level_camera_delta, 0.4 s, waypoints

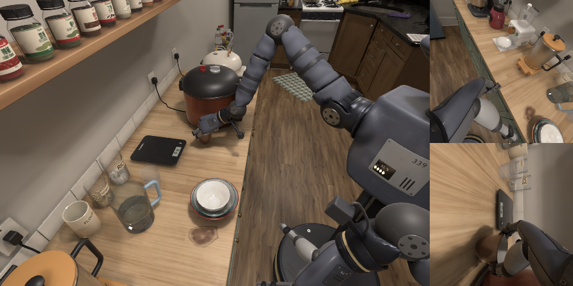R -69 665 810, -29 77 57, -89 0 -46, 62, tips 15 8 124, 24 84 125, 6 85 125, -10 40 62, -21 40 56. L 103 460 175, -46 67 58, 43 -40 81, 96, tips 15 12 123, 21 -106 124, 4 -106 125, -13 -107 122, -28 -104 102. Camera 723, -2 67 74, 100 3 0

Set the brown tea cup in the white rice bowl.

R500475500500500500485t501521498i499490499m500489498r500500496l500500498 L500500500
